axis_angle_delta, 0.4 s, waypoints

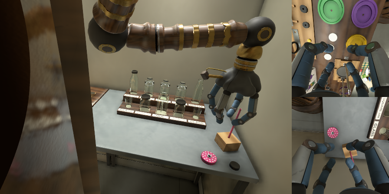R 402 -468 183, 0 0 -100, 68 -74 0, 52, tips 0 -36 179, 35 0 179, 0 36 179, -35 1 179. L 574 355 167, 0 0 -100, -71 -71 0, 59, tips 0 39 179, 40 0 179, 0 -39 179, -39 0 179. Base. Camera -99 -190 493, 88 3 -47, 7 -99 7

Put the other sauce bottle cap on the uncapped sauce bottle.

right position: -5.9 -6.2 -11.0; rotation: -0.01 0.01 1.00 5.6; gripper: 5.2; thumb: 0.0 0.0 0.0; index: 0.0 0.0 0.0; middle: 0.0 0.0 0.0; ring: 0.1 0.0 0.0
left position: 0.0 0.0 0.0; thumb: 0.0 0.0 0.0; index: 0.0 0.0 0.0; middle: 0.0 0.0 0.0; ring: 0.0 0.0 0.0
base: 0.0 0.0 0.0
